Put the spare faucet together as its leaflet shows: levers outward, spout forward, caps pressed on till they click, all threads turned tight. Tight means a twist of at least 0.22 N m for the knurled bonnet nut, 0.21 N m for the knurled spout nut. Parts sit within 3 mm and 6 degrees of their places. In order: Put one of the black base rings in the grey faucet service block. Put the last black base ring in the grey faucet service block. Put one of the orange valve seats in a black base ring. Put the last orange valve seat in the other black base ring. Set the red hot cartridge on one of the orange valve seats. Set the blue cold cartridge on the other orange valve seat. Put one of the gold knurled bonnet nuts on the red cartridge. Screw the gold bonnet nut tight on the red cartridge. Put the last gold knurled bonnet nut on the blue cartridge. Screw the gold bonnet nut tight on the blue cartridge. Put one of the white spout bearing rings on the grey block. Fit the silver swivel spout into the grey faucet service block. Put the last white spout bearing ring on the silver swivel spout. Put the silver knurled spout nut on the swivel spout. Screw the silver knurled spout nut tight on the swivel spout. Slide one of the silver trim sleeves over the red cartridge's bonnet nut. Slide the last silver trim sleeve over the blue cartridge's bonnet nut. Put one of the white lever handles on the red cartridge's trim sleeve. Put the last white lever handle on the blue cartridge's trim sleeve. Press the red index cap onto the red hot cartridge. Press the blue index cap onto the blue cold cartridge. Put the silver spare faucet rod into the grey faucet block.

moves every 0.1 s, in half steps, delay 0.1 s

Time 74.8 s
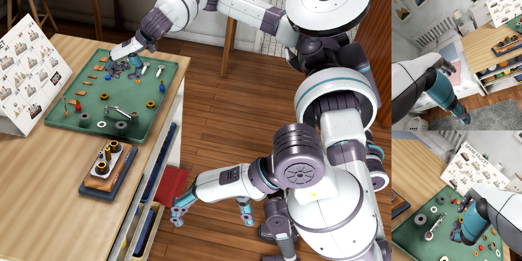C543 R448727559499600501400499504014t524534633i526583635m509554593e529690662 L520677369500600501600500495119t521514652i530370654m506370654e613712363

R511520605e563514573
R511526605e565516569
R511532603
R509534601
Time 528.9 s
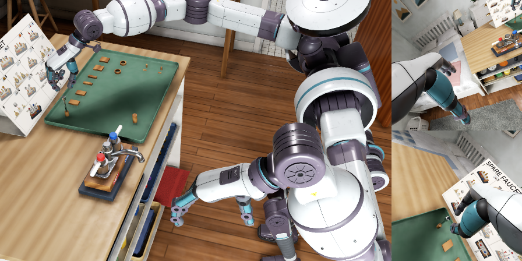C543 R389741552495600498412495453012t521535653i523581654m509554593e510690627 L520677369500600501600500495119t521514652i530370654m506370654e613712363

R499522482
R500524494
R500522498
R500520500
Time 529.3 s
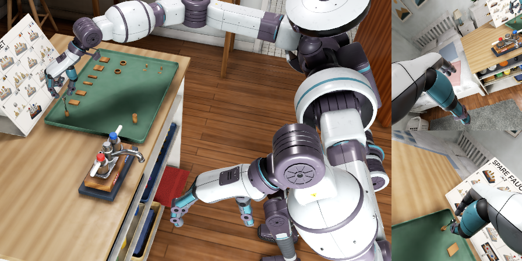C543 R389746549495600498412495453012t522535653i523581654m509554593e509693626 L520677369500600501600500495119t521514652i530370654m506370654e613712363

R500514500
R500508500
hold
R500502500
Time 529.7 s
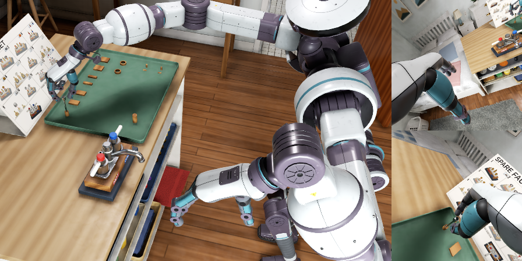C543 R389748549495600498412495453012t522535653i523581654m509554593e509694626 L520677369500600501600500495119t521514652i530370654m506370654e613712363

hold
R500500500
Rt500501500
Rt500505500i500497500
hold
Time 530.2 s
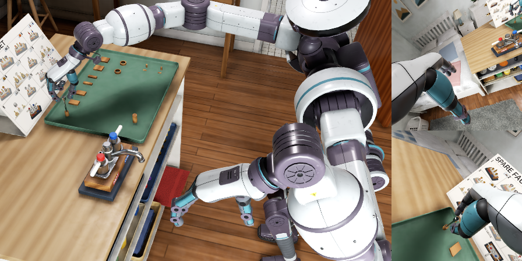C543 R389748549495600498412495453012t522535653i523581654m509554593e509694626 L520677369500600501600500495119t521514652i530370654m506370654e613712363

hold
Rt500504500i500497500
Ri500497500
Rt499503500
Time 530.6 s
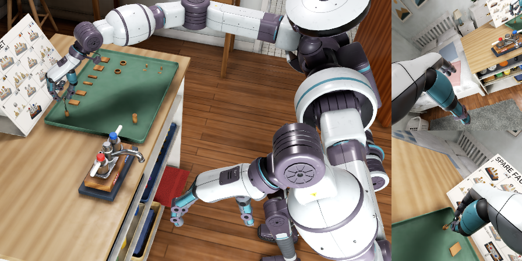C543 R389748549495600498412495453004t522541653i524577654m509554593e509694626 L520677369500600501600500495119t521514652i530370654m506370654e613712363

Rt499504500i500497500
Rt500504500i501497500
Rt500504500i500496500
Rt501506498i501494498m500500498
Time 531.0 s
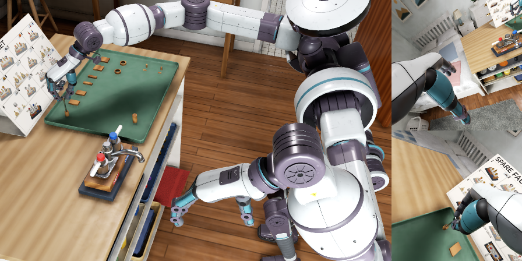C543 R389748549495600498412495453000t521544654i524575655m509554593e509694626 L520677369500600501600500495119t521514652i530370654m506370654e613712363

Rt502513495i502487495m500499496
Rt502520493i503481493
Rt502519493m500500496
Rt502520493i503481493m500500496
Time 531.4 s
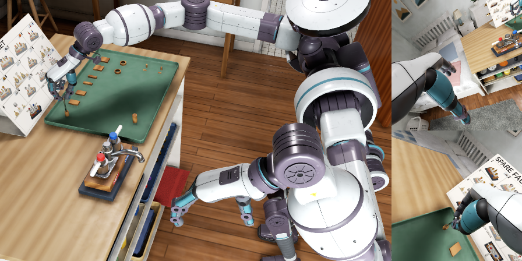C543 R389749549495600498412495453000t521545653i524573654m509554589e509694626 L520677369500600501600500495119t521514652i530370654m506370654e613712363

Rt503520493m500500496
Ri503480493m500500496
Rt503521492m500500496
Rm500500496
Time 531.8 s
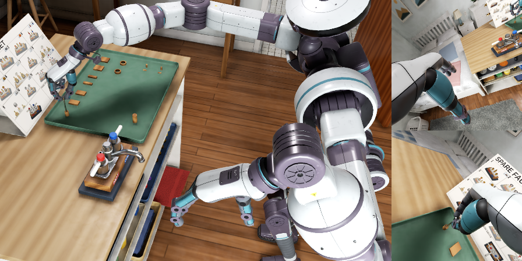C543 R389748549495600498412495453000t521545653i524573654m509554584e509694626 L520677369500600501600500495119t521514652i530370654m506370654e613712363

Ri504480492m500500496
Rm500500497
R500498500
R500490500t504521492m500501498e500488500
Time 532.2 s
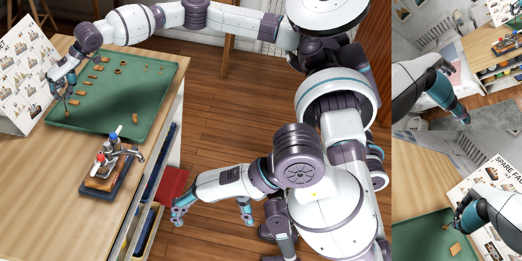C543 R389748549495600498412495453000t520546652i526573654m509554580e509694626 L520677369500600501600500495119t521514652i530370654m506370654e613712363

R500478500
R500472500
R502470498
R505458492
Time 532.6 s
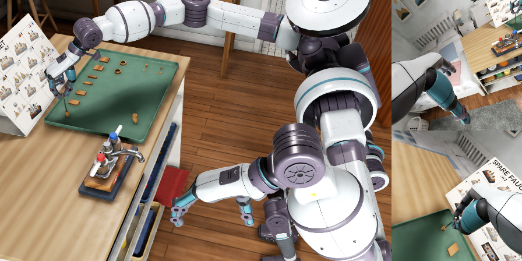C543 R389743549495600498412495453000t521546652i526573654m509555579e510691626 L520677369500600501600500495119t521514652i530370654m506370654e613712363

R509442485498498500500
R524432466500496500500e500462496
R538434446500496500500e500456494
R547442431500496500500e503458492
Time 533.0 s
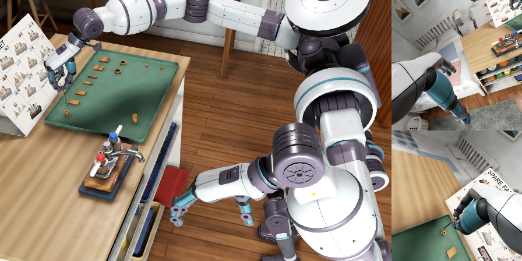C543 R394730542495600497413494452000t521546652i526573654m509555579e510684625 L520677370500600501600500495119t521514652i530370654m506370654e613712363

R551452427500494500500
R551458423500494500500t505521492i502480492m500501500
R554472421500494498500
R554470419500494498500e498474478 Le498500500
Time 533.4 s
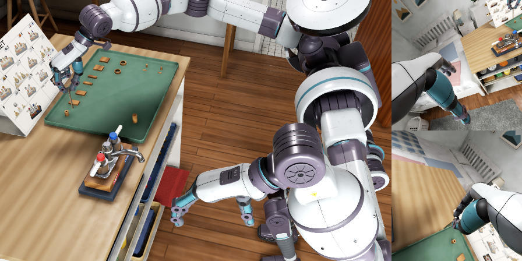C543 R405721526495600497415494448000t521546652i525573654m509556579e510678622 L520677369500600501600500495119t521514652i530370654m506370654e613712363

R556472418500492498500e500470476
R558478416500492500500
R558480418500494500500
R558482418498494498500
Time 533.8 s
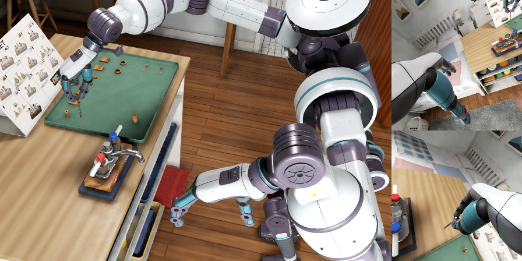C543 R417716508495600497417494444000t521546653i525573654m509556579e509673616 L520677369500600501600500495119t521514652i530370654m506370654e613712363

R556484418498494498500e495480462
R556488416500494500500e497478460
R558492418500492500500e497484462
R551510427
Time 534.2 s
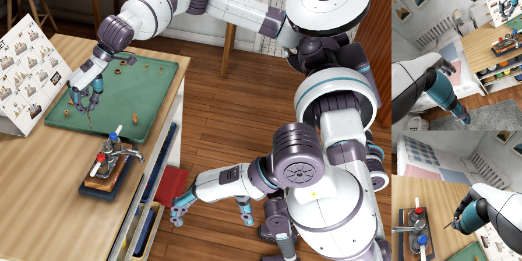C543 R430713490495600497420494440000t521546653i525573654m509556579e508669608 L520677369500600501600500495119t521514652i530370654m506370654e613712363

R538524444500496500500
R520548469t506521492
R505558490
R500554500498500498500e496526504
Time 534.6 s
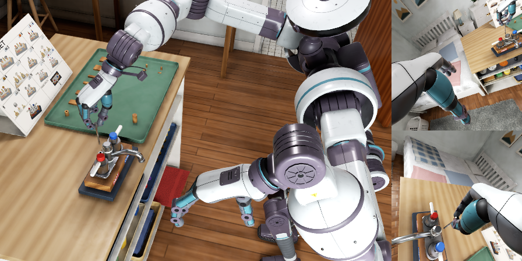C543 R435722482495600497421494439000t522546653i525573654m509556579e506673604 L520677369500600501600500495119t521514652i530370654m506370654e613712363

R498536502e498516504
R500518500e500504502
Re500500500
hold
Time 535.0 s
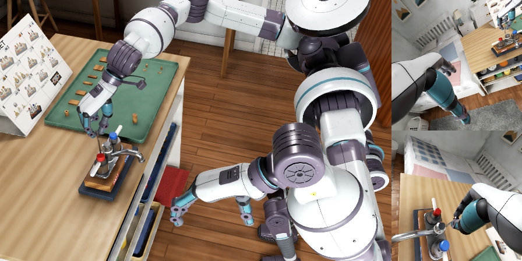C543 R435727482496600496421494439000t523546653i525573654m509556579e506675604 L520677369500600501600500495119t521514652i530370654m506370654e613712363

hold
hold
R498502504
R498502506
R498502504
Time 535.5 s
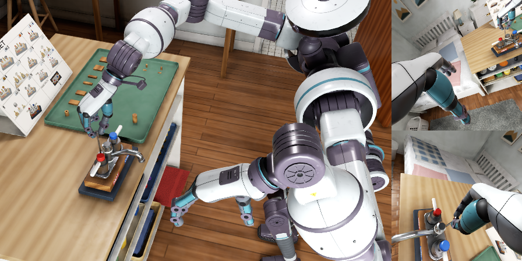C543 R435727482496600496421495439000t523546653i525573654m509556579e506675605 L520677369500600501600500495119t521514652i530370654m506370654e613712363

R500502500
R500504500
R500504500
R500504500
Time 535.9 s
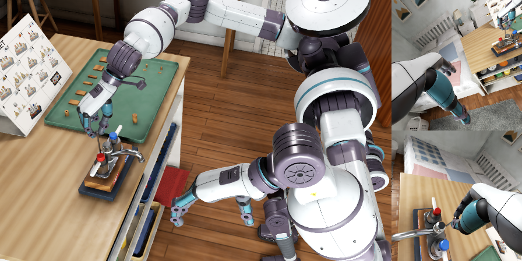C543 R434728482496600496421494439000t523546653i525573654m509556579e506675605 L520677369500600501600500495119t521514652i530370654m506370654e613712363

hold
R500502500
R500502500t503521492
R500504500
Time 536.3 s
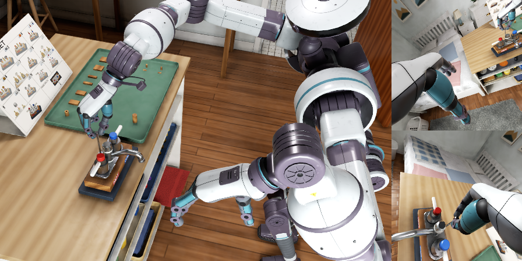C543 R434728482496600496421494439000t523546653i525573654m509556579e506676605 L520677369500600501600500495119t521514652i530370654m506370654e613712363

R500504500
R502506500
R502510500
R504512500
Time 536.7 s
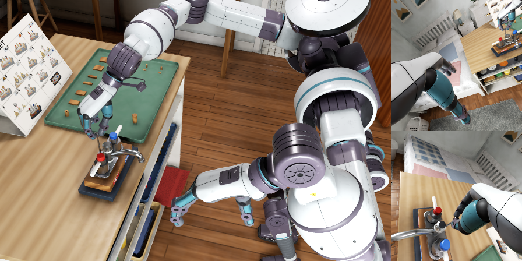C543 R435730482496600496421494439000t523546653i525573654m509556579e506677605 L520677369500600501600500495119t521514652i530370654m506370654e613712363

R504512500
R502510500
R502512500
hold
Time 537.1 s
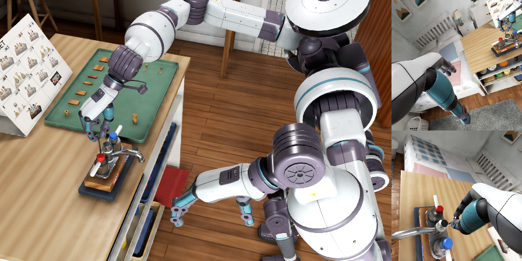C543 R435732482496600496421494439000t523546653i525573654m509556579e506678605 L520677369500600501600500495119t521514652i530370654m506370654e613712363

R500506500
R500504500
hold
R500502500
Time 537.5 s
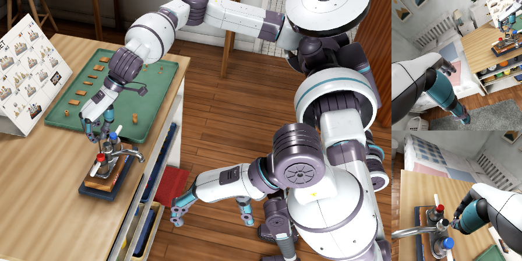C543 R435733482496600496421494439000t523546653i525573654m509556579e506678606 L520677369500600501600500495119t521514652i530370654m506370654e613712363

R500502500
R500504500
R500504500
R500500500
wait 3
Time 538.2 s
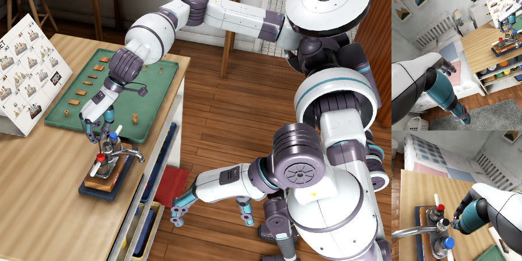C543 R435733482496600496421494439000t522546653i525573654m509556579e506679606 L520677369500600501600500495119t521514652i530370654m506370654e613712363

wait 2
Rt502517494i502484494
Rt501506498i501494498
Rt500499500i501500500
Ri501500500
Rt500499500i500501500
hold
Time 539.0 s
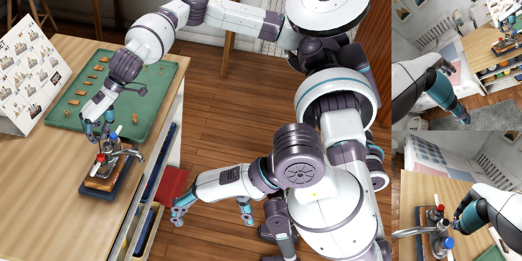C543 R435733482496600496421494439002t522543653i525575655m509556579e506679606 L520677369500600501600500495119t521514652i530370654m506370654e613712363

Rt500498500i499502500
Rt500492500i498507500m500499503
Rt500487500i498512500m500498508
Rt500486500i498512500m500497507
Ri499507500m500500508
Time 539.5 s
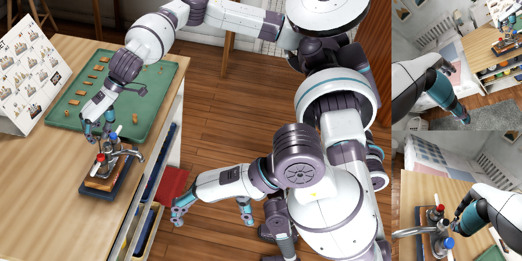C543 R435734482496600496421494439014t522534653i523584655m509554584e506679605 L520677369500600501600500495119t521514652i530370654m506370654e613712363

Rm500501506
Rm500501506
Rm500500503
R500498500m500500502
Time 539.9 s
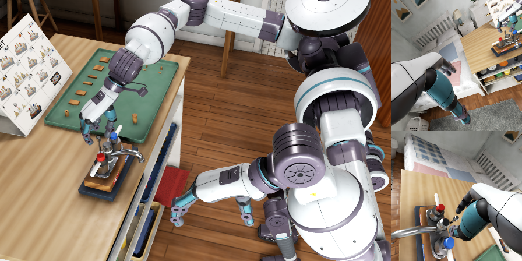C543 R435734482496600496421494439023t522527653i522589655m509554592e506679605 L520677369500600501600500495119t521514652i530370654m506370654e613712363

R500488500
R500476500
R502460500
R506448500
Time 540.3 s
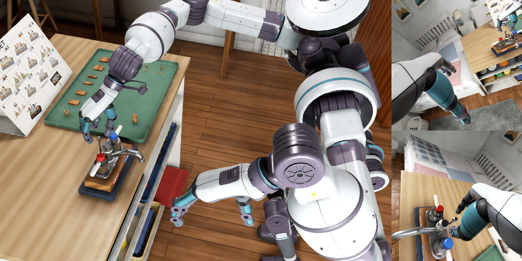C543 R435730482496600496421494439024t522527653i522589655m509554593e506677605 L520677369500600501600500495119t521514652i530370654m506370654e613712363

R520438505e509464513
R535434510e513456521
R553438516e514458529
R565450518e516462535
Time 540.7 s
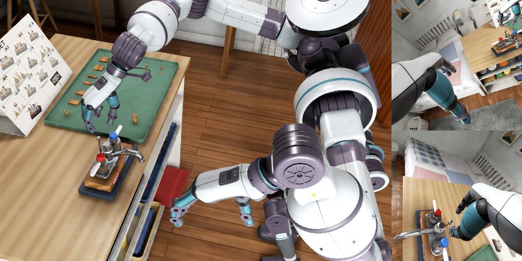C543 R441717484496600496421494439024t522527653i522589655m509554593e508669610 L520678369500600501600500495119t521514652i530370654m506370654e613712363

R565466518500500500500
R557482516
R541494513
R530502508
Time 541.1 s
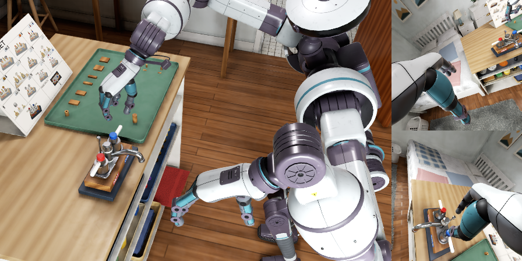C543 R454710487495600496421493439024t522527653i522589655m509554593e511664617 L520677369500600501600500495119t521514652i530370654m506370654e613712363

R516506503
hold
hold
hold
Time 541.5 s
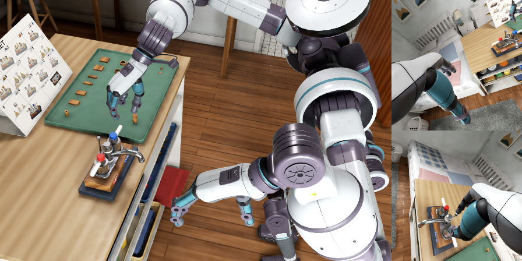C543 R457711488495600496421494439024t522527653i522589655m509554593e511664618 L520677369500600501600500495119t521514652i530370654m506370654e613712363

hold
hold
hold
hold
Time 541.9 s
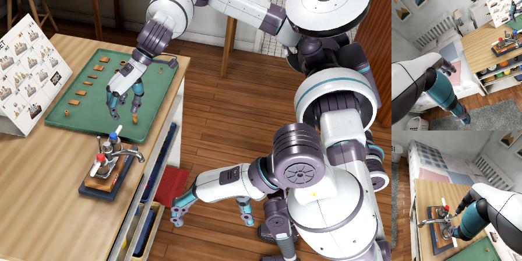C543 R457711488496600496421494439024t522527653i522589655m509554593e511664618 L520677369500600501600500495119t521514652i530370654m506370654e613712363

hold
hold
hold
hold
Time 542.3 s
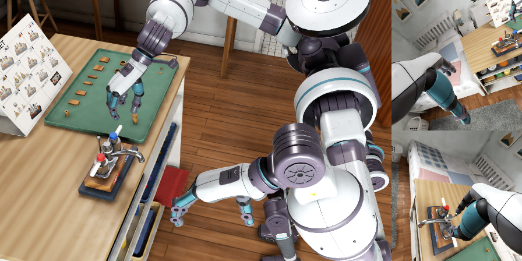C543 R457711488496600496421494439024t522527653i522589655m509554593e511664618 L520677369500600501600500495119t521514652i530370654m506370654e613712363

done
